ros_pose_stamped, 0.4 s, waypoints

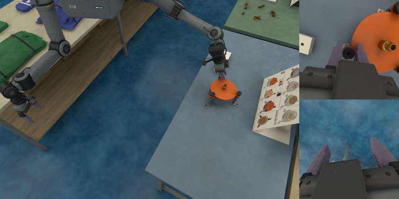R 483 -325 120, 9 11 -99, -99 -9 -9, 94. L 85 741 121, 9 41 -91, 98 -21 1, 30. Base. Camera 891 449 1041, -53 -12 -84, -15 99 -5
right_pose: {position: {x: 0.4834, y: -0.3251, z: 0.1196}, orientation: {x: -0.738, y: 0.671, z: 0.004, w: 0.068}}
right_gripper: {position: 0.0940}
left_pose: {position: {x: 0.0846, y: 0.7414, z: 0.1210}, orientation: {x: -0.759, y: -0.615, z: -0.169, w: 0.133}}
left_gripper: {position: 0.0303}
base: {forward: 0.0000, left: 0.0000, turn_left: 0.000}

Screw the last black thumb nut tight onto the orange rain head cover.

right_pose: {position: {x: 0.4830, y: -0.3253, z: 0.1194}, orientation: {x: -0.738, y: 0.671, z: 0.004, w: 0.068}}
left_pose: {position: {x: 0.0843, y: 0.7301, z: 0.1201}, orientation: {x: -0.759, y: -0.615, z: -0.166, w: 0.133}}
left_gripper: {position: 0.0297}
base: {forward: -0.0001, left: -0.0001, turn_left: 0.001}
